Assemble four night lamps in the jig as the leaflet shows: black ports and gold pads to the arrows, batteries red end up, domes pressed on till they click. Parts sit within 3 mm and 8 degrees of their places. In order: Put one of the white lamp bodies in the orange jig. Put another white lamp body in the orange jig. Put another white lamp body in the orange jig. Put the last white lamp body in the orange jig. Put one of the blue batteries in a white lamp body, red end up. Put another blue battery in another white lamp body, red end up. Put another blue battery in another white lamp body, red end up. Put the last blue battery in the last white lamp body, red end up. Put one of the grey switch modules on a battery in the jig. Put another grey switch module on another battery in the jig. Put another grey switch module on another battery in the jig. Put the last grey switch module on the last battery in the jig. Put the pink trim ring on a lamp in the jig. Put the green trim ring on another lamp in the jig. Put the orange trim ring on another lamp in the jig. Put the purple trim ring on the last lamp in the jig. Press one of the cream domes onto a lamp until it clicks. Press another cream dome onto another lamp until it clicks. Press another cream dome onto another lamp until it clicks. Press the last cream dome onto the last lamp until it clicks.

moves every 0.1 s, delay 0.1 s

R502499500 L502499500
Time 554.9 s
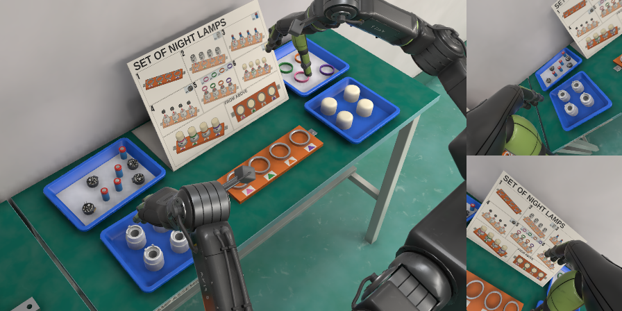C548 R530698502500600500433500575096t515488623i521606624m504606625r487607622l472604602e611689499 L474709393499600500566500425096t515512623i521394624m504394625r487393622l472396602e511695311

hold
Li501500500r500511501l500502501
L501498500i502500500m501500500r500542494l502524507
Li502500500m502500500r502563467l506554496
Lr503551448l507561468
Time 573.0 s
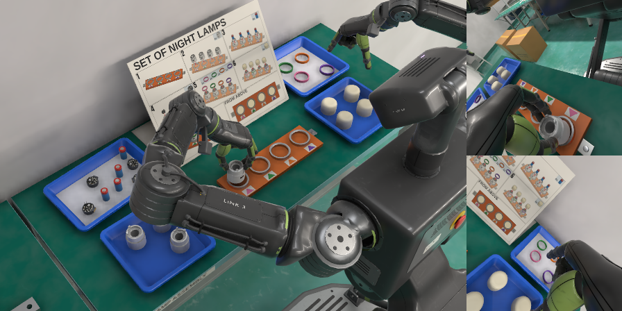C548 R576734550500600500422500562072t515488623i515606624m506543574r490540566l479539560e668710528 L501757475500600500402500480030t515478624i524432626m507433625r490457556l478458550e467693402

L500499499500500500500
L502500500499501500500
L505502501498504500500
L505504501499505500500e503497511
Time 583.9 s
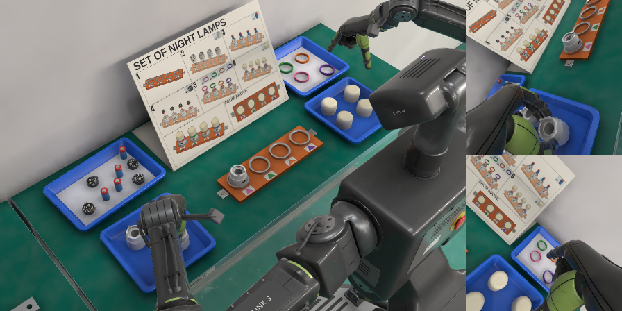C548 R576734550500600500422500562072t515488623i515606624m506543574r490540566l479539560e668710528 L469757429500600500504500400030t515478624i524432625m506433625r490460564l479460558e487709332

L519472513500513500500t502478495i498512497r500500497
L529484522500522499500r500500497l500500498
L534493526500527499500l500500498
L535497527500528500500m500509497r500500497l500500498
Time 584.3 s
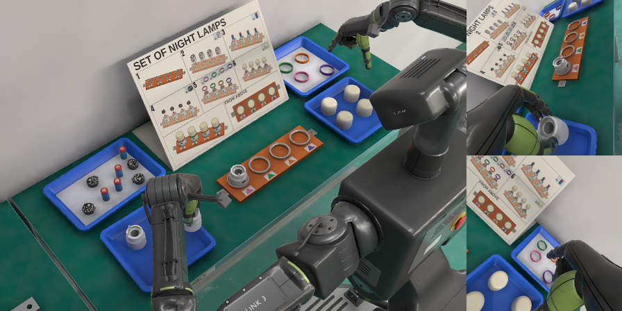C548 R576734550500600500422500562072t515488623i515606624m506543574r490540566l479539560e668710528 L480749437500600500476500403030t515478624i524433625m506433625r490460561l479460555e479715341

L535500526500528500500l500499498e474519539
L535500526500529500500r500499497l500499498e475517545
L534501527500529499500e477517551
L533501529500529499500t501479495l500499498
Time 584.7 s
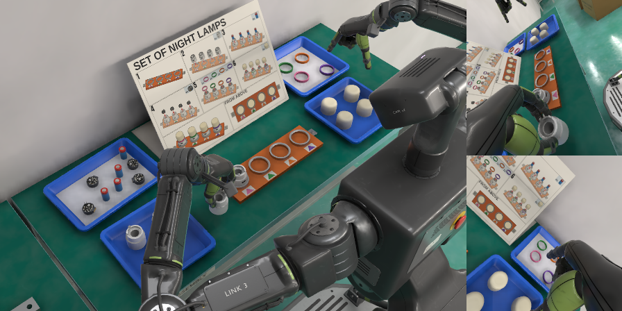C548 R576734550500600500422500562072t515488623i515606624m506543574r490540566l479539560e668710528 L495749448500600500437500422030t515478624i524433626m506433625r490459558l479459553e468723360

L531501531500529499500r499499499
L529501531501529500500
L528501532501528500500
L527500534500528500500t501479494r500499499
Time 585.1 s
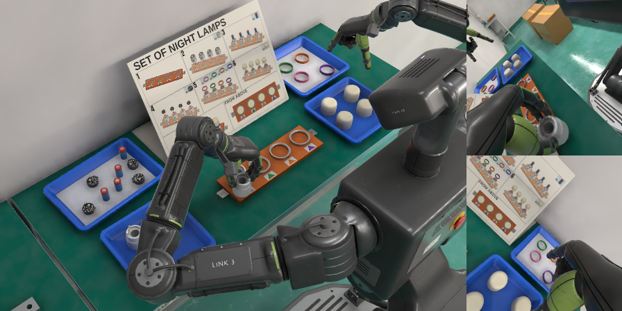C548 R576734550500600500422500562072t515488623i515606624m506543574r490540566l479539560e668710528 L508750462500600500410500456030t515478624i524433626m506433625r490458557l478458551e464729388

L525500535500528500500
L523500535501529500500
L522501536501529500500e517496562
L521501537501528500500
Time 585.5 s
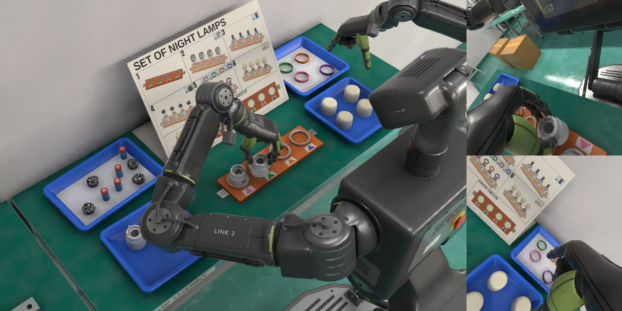C548 R576734550500600500422500562072t515488623i515606624m506543574r490540566l479539560e668710528 L518751478500600500400500498029t515477624i524433626m506433625r490458556l478458551e469730417

L520502537501528500500
L520503536500528500500
L519506533500525500500e531483547
L516509529501519500500e527479537
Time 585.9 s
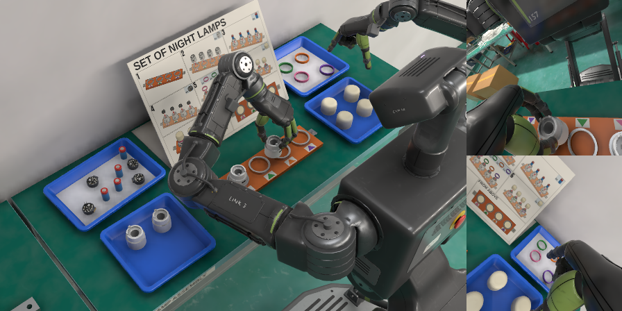C548 R576734550500600500422500562072t515488623i515606624m506543574r490540566l479539560e668710528 L527753494501600499408501538029t515477624i524433626m506433625r490458556l478458551e482725440

L510510520502510501500e517483521
L506510510501504501500e509490510
L502506503501501500500e503496503
L500502500e501498502
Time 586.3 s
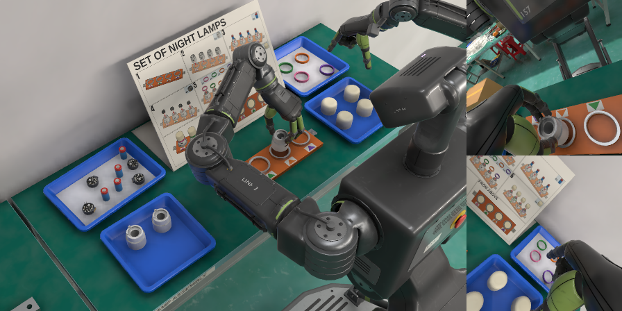C548 R576734550500600500422500562072t515488623i515606624m506543574r490540566l479539560e668709528 L530757500500600500412500547029t515477624i524433626m506433625r490458556l478458551e487721446

Le500500500
hold
hold
hold
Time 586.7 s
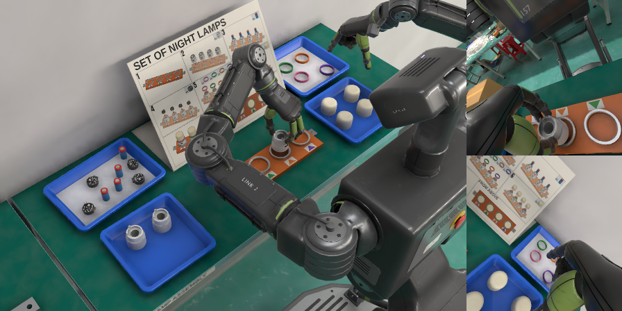C548 R576734550500600500422500562072t515488623i515606624m506543574r490540566l479539560e668710528 L530757500500600500412500547029t515477624i524433626m506433625r490458556l478458551e487721446

hold
L500498498
L500498497
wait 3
L500501498498501501500
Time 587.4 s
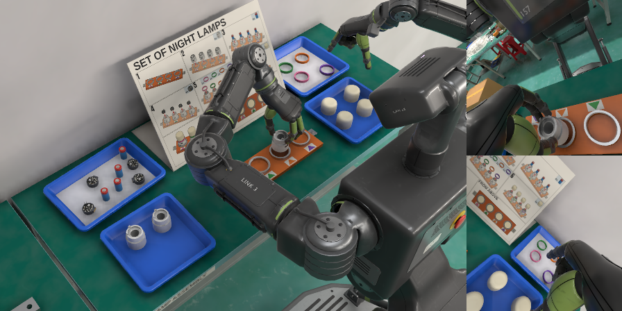C548 R576734550500600500422500562072t515488623i515606624m506543574r490540566l479539560e668710528 L530757500500600500412500547029t515477624i524433626m506433625r490458556l478458551e486721446

L501504498497502502500
L501506498498501502500
L501507498
L500507498
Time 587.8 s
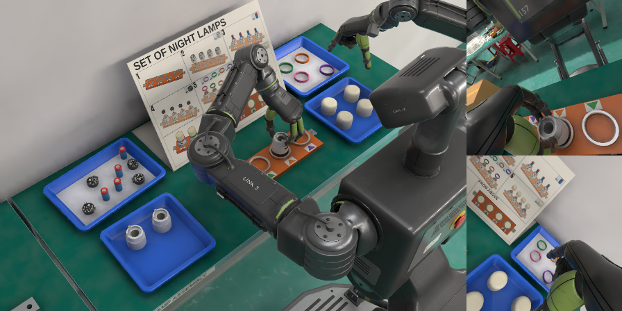C548 R576734550500600500422500562072t515488623i515606624m506543574r490540566l479539560e668710528 L530759499498600497412499548029t515477624i524433626m506433625r490458556l478458551e488722447

L500506499
L500504499
L500503499
hold
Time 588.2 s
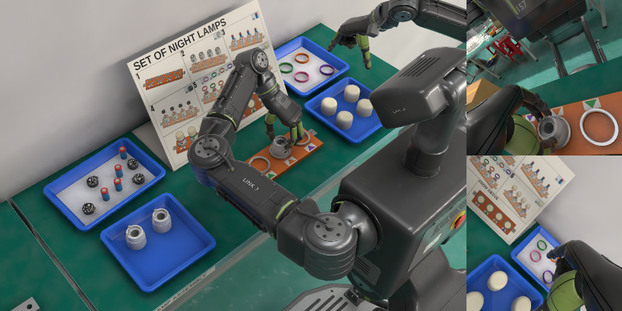C548 R576734550500600500422500562072t515488623i515606624m506543574r490540566l479539560e668710528 L530762499498600497412499548029t515477624i524433626m506433625r490458556l478458551e488723447

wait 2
L500500499t500489498i499506499m500505499
Lt500501500i500501500m500501500
Lt500502500i500498500m500498500
L500498499t500504500i500496500m500496500
L500491499t500509500i500487500m500488500r500501502l500501501
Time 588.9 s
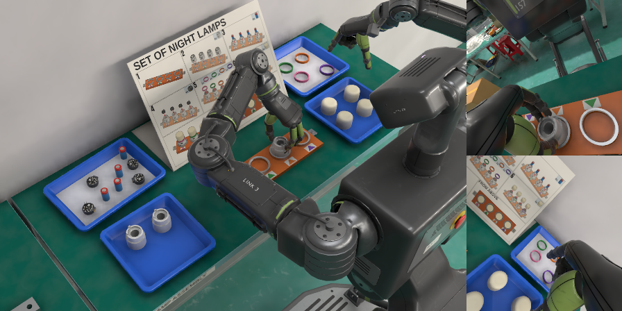C548 R576734550500600500422500562072t515488623i515606624m506543574r490540566l479539560e668710528 L530762499498600497412499548034t515480624i524431626m506432625r490458556l478458551e488723447

L499483498t500518500i500480499m500480500r500503503l500501504e500488502
L492476493t500512500i500485499m500484500r500501506l500501503e493477495
L484473486500499500500r500501504l501501505e486478488
L473478477500497500500i500499500m501498500r500500503l500500503e479486478
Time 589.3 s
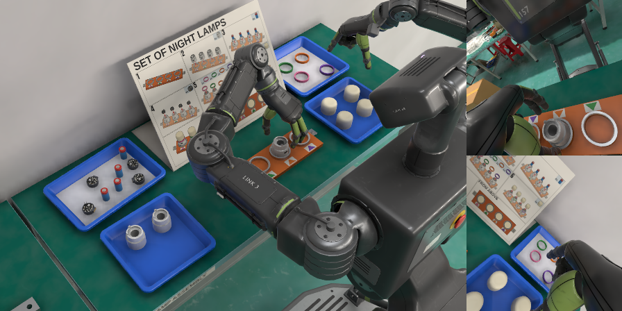C548 R576734550500600500422500562072t515488623i515606624m506543574r490540566l479539560e668709528 L528755498497600497412499548067t514495624i524412625m506413625r490460561l478460554e485716444

L464487470500496499500r500500502l500500503e473495467
L460493468500496499500r500500502l500500502
L460497468500496500500t501499500r500500502
L460498468500496500500r500500502
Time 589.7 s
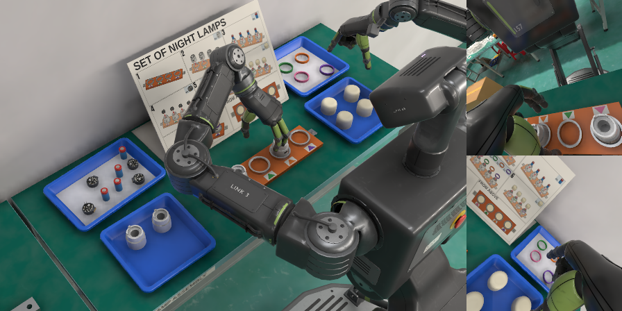C548 R576734550500600500422500562072t515488623i515606624m506543574r490540566l479539560e668709528 L512750486498600498410500543068t514495624i524412625m507412625r490460564l478460558e473715429

L460499467500495500500r500500502l501500501e480501461
L460499467500495500500e484499461
L459499467500496500500l501501501e487494461
Re500499500 L460498468501496500500e490491463
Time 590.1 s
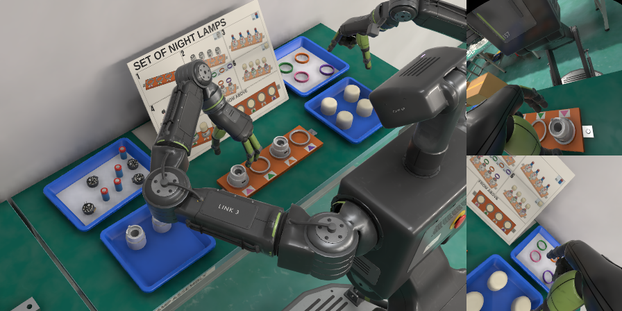C548 R576734550500600500422500562072t515488623i515606624m506543574r490540566l479539560e668709528 L495750472499600498407499537067t515494624i524412625m507412625r490460566l479460559e466715412

L460498468501496500500e492493464
L460499467500496499500e494498468
L460499468500496500500e497492468
Re499501500 L460500468500496500500e497492473
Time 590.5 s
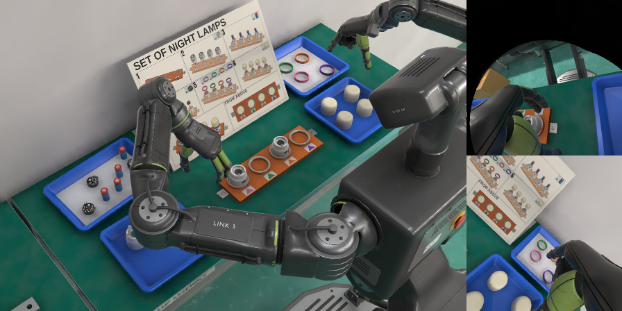C548 R576733550500600500422500562072t515488623i515606624m506543574r490540566l479539560e668709528 L477749459500600499405500531067t515494624i524412625m507412625r490460566l479461560e463711397

L461501468500496500500e499495475
L464503472500496500500e500492480
L469509475500497500500
L480510483
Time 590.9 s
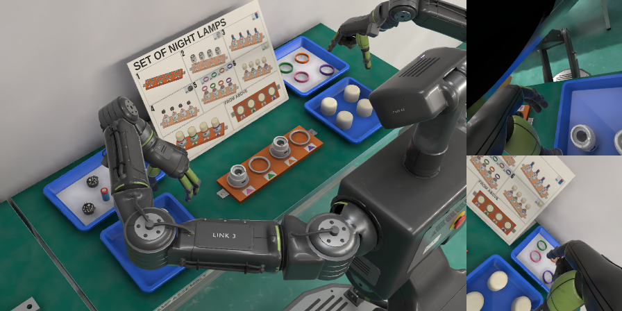C548 R576734550500600500422500562072t515488623i515606624m506543574r490540566l479539560e668709528 L461751446501600500403501525067t515494624i524412625m507412625r490460566l479461560e463710388

L490510490
L496506496
hold
hold
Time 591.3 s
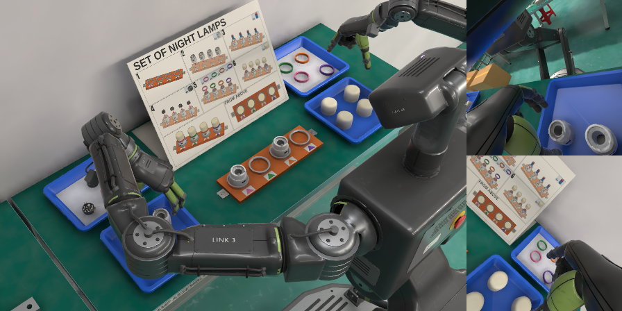C548 R576734550500600500422500562072t515488623i515606624m506543574r490540566l479539560e668709528 L456755442500600500403500525067t515494624i524412625m507412625r490460566l479461560e463711386

hold
hold
hold
L502498500
hold
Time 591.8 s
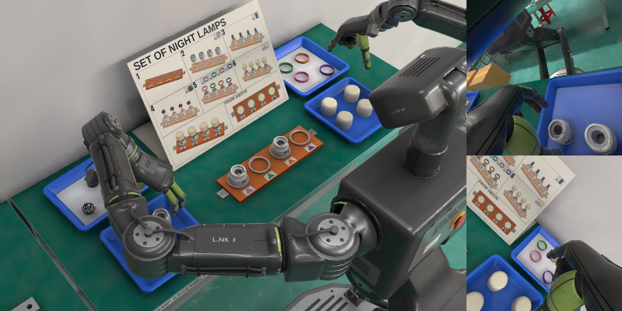C548 R576734550500600500422500562072t515488623i515606624m506543574r490540566l479539560e668709528 L456754443500600500403500525067t515494624i524412625m507412625r490460566l479461560e463711386

L501499500
hold
hold
L501503499t500494500i500506500m500505500
L502507499
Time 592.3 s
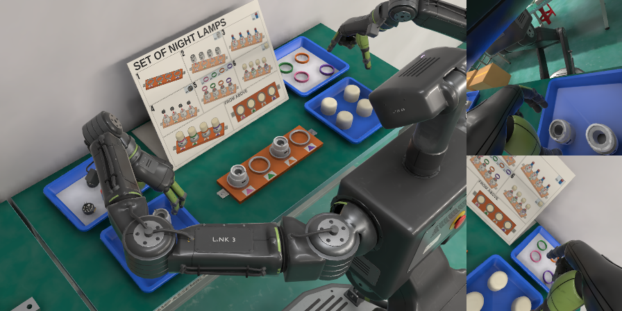C548 R576734550500600500422500562072t515488623i515606624m506543574r490540566l479539560e668709528 L457755443500600500403500525065t515493624i524413625m507413625r490460566l479461560e463711386

L502511499i500506500m500505500
L501513499t500496500i500505500m500505500
L500514499t500496500i500505500m500505500
L500513499t500496500i500505500m500505500
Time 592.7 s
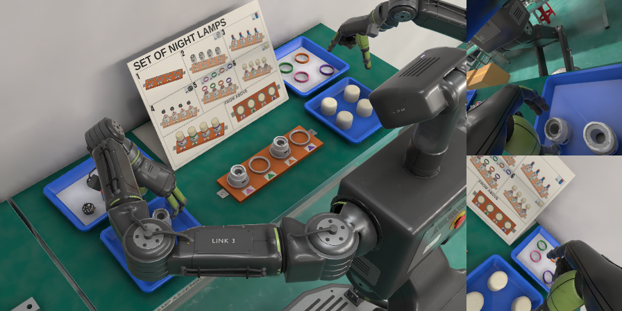C548 R576734550500600500422500562072t515488623i515606624m506543574r490540566l479539560e668709528 L457761443500600500403500525051t515487624i524421625m507420625r490460566l479461560e463714386

L501510499t500496500i500505500m500505500
L501506499t500496500i500505500m500505500
Lt500496500i500505500m500505500
Lt500496500i500505500m500505500
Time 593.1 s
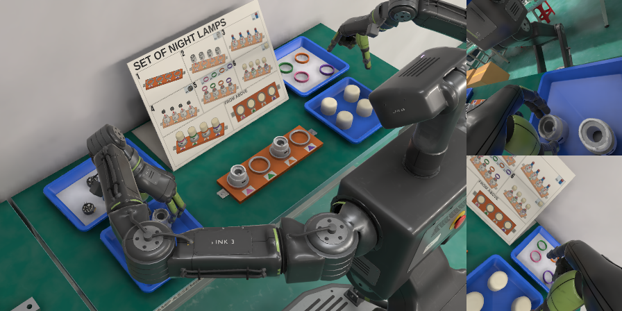C548 R576734550500600500422500562072t515488623i515606624m506543574r490540566l479539560e668709528 L457764443500600500403500525040t515482624i524427625m506426625r490460566l479461560e463715386

Lt500496500i500504500m500505500
L500497499t500496500i500505500m500505500
L500490499t500496500i500505500m500505500
L501481500t500501500i500499500m500505500e501490499
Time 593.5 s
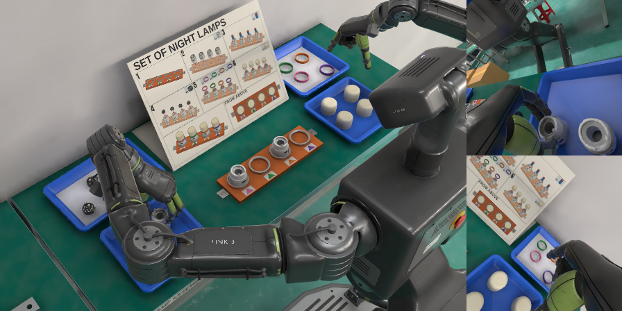C548 R576734550500600500422500562072t515488623i515606624m506543574r490540566l479539560e668709528 L457763443500600500403500525033t515480625i524431626m506432626r490460566l479461560e463715386

L505470502500499501500t500496499i499502499m500502499
L510463507500496501500t501487498i499506499m500504498r500499498l500500498
L521470516500486500500t501482496i499508498m499506497r500500497l500500497
L531482524500477500500l501500497
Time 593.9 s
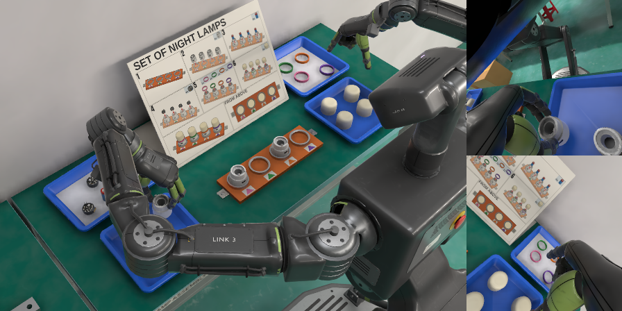C548 R576734550500600500422500562072t515488623i515606624m506543574r490540566l479539560e668709528 L461750446499600500401499515031t515478624i524432625m506433625r490460564l479461558e463710386

L536491528500472500500t501483496i499509497m500508497r500500497l501500497e501495494
L537495529500470500500t501482495i499511497m500509497r500500497
L537497528500470499500t501480495i499512497m500510497l500500498
L538497529501470499500t502478494r500500497l500500498
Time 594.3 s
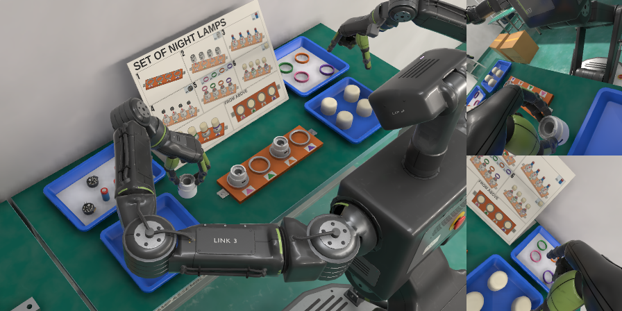C548 R576734550500600500422500562072t515488623i515606624m506543574r490540566l479539560e668710528 L477747459499600499404499473030t515478624i524432625m506433625r490460561l479461555e463708384

L538497529501470500500i498512497l500500498
L537497529501471500500r500499497l500499498e501490501
L537498529501470500500
L537498529501470500500
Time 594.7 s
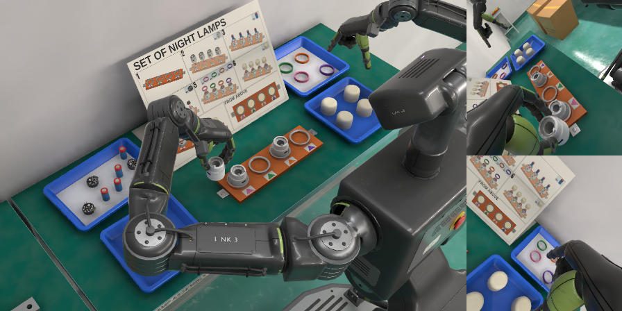C548 R576734550500600500422500562072t515488623i515606624m506543574r490540566l479539560e668710528 L493747472500600499424499434030t515478624i524432625m506433625r490459558l479460553e463705385

L537498529501470500500r499499499l500499499
L538498529501470500500
L538498529501471500500
L538498529501471501500r500499499l500499499
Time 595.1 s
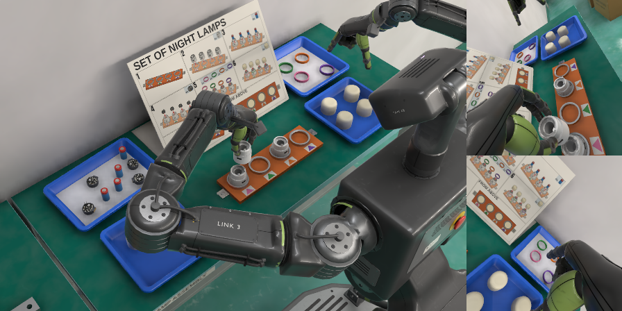C548 R576734550500600500422500562072t515488623i515606624m506543574r490540566l479539560e668710528 L509746484500600499459499409030t515478624i524432625m506433625r490459557l478459552e465697395

L537498529501470501500e517467546
L537498529501470501500e522468551
L537498529501470500500e529472555
L537499529501470500500
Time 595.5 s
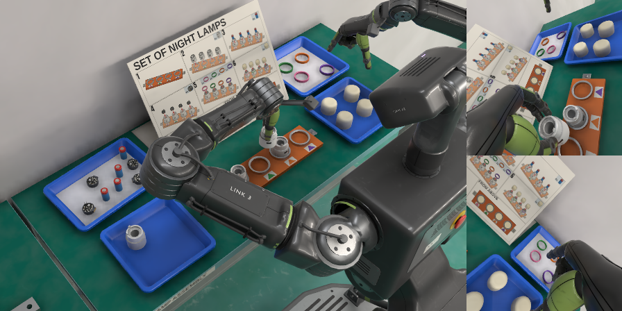C548 R576734550500600500422500562072t515488623i515606624m506543574r490540566l479539560e668709528 L525746497500600499503499400030t515478624i524432625m506433625r490458556l478458551e475684417

L536502528501470501500
L536507527501471500500
L531515523501474500500
L524522517501479500500e538504540
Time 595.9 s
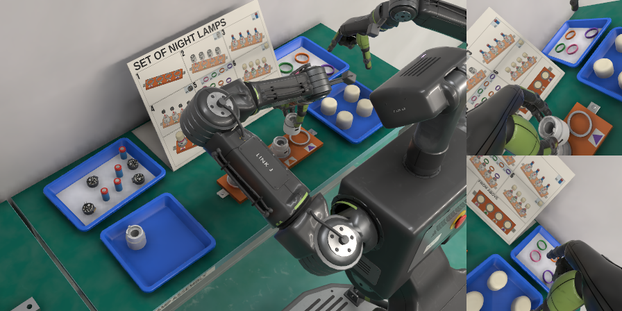C548 R576734550500600500422500562072t515488623i515606624m506543574r490540566l479539560e668709528 L540749509500600499543499410030t515478624i524432625m506433625r490458556l478458551e492680440

L514522509500487500500
L505517503t502482496i498511498m500508497r500499499
L500509500t502485497i498509498m500507497
L500503499501500500500
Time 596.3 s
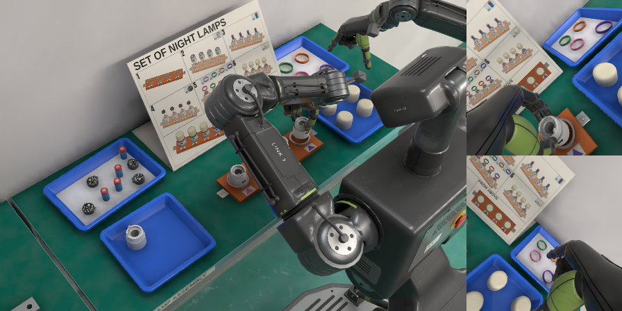C548 R576734550500600500422500562072t515488623i515606624m506543574r490540566l479539560e667709528 L544757512500600499553499415030t515478624i523432626m506433625r490457556l478458551e499683447

hold
Lm500506498
hold
hold
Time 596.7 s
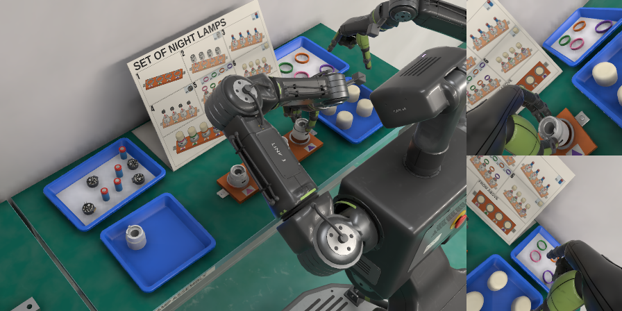C548 R576734550500600500422500562072t515488623i515606624m506543574r490540566l479539560e668709528 L544757512500600500553500415030t516478624i523432625m507434625r490457555l478458551e499683448

L499499498
L498499497
hold
hold
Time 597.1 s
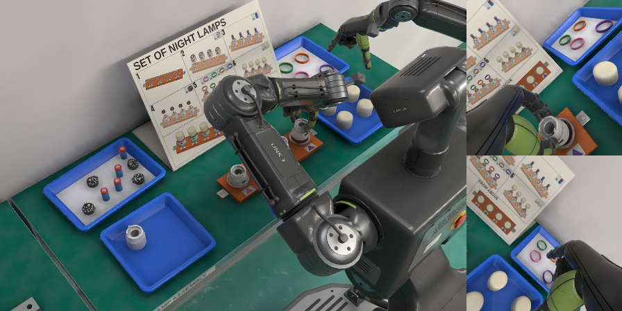C548 R576734550500600500422500562072t515488623i515606624m506543574r490540566l479539560e668709528 L543757512500600500553500415030t516478624i523432625m507434625r490457555l478458551e498683447

hold
L499500499502500497500
L498502499505499494500
L498505499
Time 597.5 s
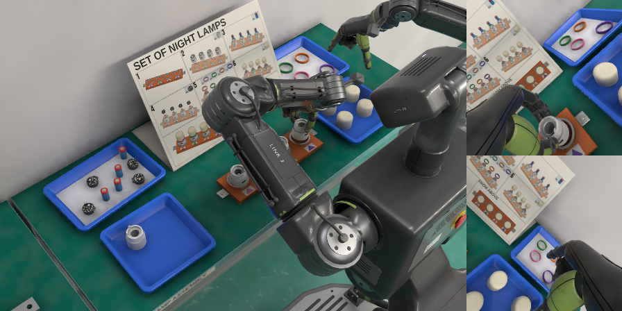C548 R576734550500600500422500562072t515488623i515606624m506543574r490540566l479539560e668709528 L543758512504600503554500416030t516478624i523432625m507434625r490457555l478458551e496684446

L499506499
L501506499500500499500
L501505499
L500504498
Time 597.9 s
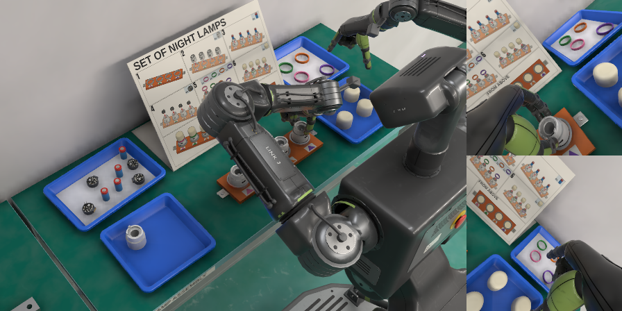C548 R576734550500600500422500562072t515488623i515606624m506543574r490540566l479539560e668709528 L543761512506600504554500416030t516478624i523432625m507434625r490457555l478458551e495686446

L500502498
hold
L500500499
Lt500484497i500509498
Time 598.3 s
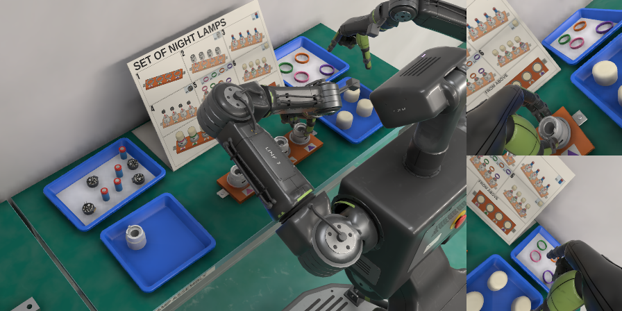C548 R576734550500600500422500562072t515488623i515606624m506543574r490540566l479539560e668709528 L543762512506600504554500416030t516478624i523432625m507434625r490457555l478458551e495687447

hold
Lt500488498i500506499m500504499
Lt501496499i499502499m500501499
Lt501501500i499499500m500499500
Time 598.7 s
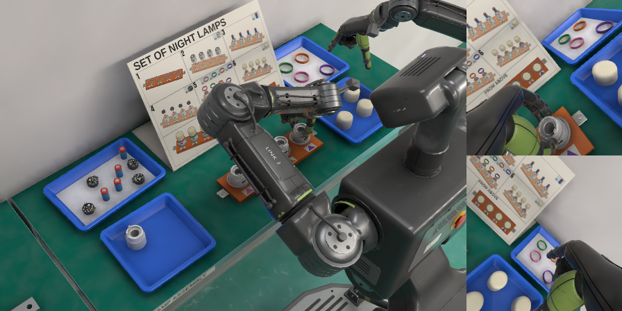C548 R576734550500600500422500562072t515488623i515606624m506543574r490540566l479539560e668709528 L543762512506600504554500416031t515479624i524432626m507433625r490457555l478458551e495687447

Lt501503500i499497500m500497500
L500497499t501505500i499495500m500495500
L500490499t500516500i500481500m500482500r500501504l500502504
L498482498t500514500m500482500l500501503
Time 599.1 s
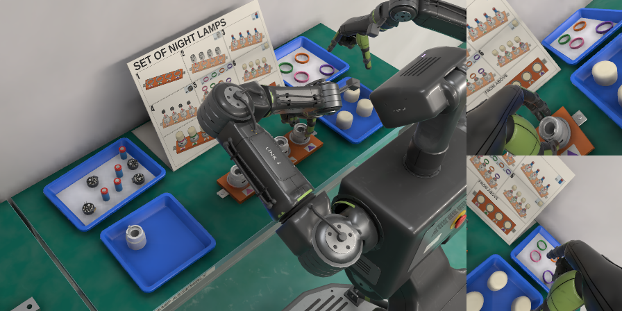C548 R576734550500600500422500562072t515488623i515606624m506543574r490540566l479539560e668709528 L543760512506600504554500416046t516486625i523424626m507425625r490458556l478459552e495686446

L491476492501504500500t500509500r500502507l501502506e492485484
L482473484501508500500r500501503l501500503
L471479475500513501500r500500502l500500503
L463488469500517500500t500499500r500500502l500500502
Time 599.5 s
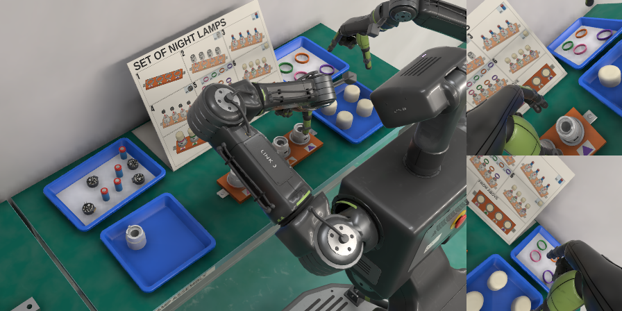C548 R576734550500600500422500562072t515488623i515606624m506543574r490540566l479539560e668709528 L536751506506600504544501410068t515495625i524412626m507412625r490459562l478460557e487681435

L460495467501519500500e460507443
L460498466501520500500r500500502e466509439
L461498466500520501500r500500502l500500501
L461498466500520501500
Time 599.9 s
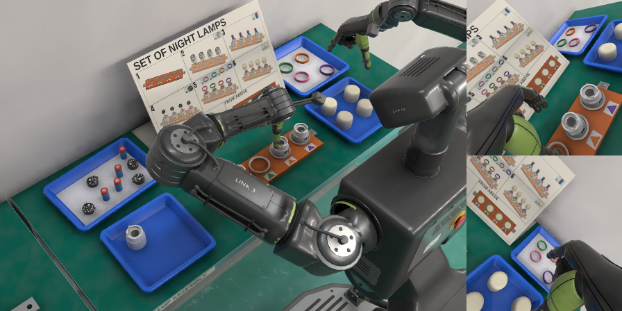C548 R576734550500600500422500562072t515488623i515606624m506543574r490540566l479539560e668709528 L519750492506600503517502401067t515494625i524412626m507412625r490459564l478460558e471685409

L460498466501520501500
L460499466501520501500l501501501
L460500466500520501500r500500501
L460499467500521501500
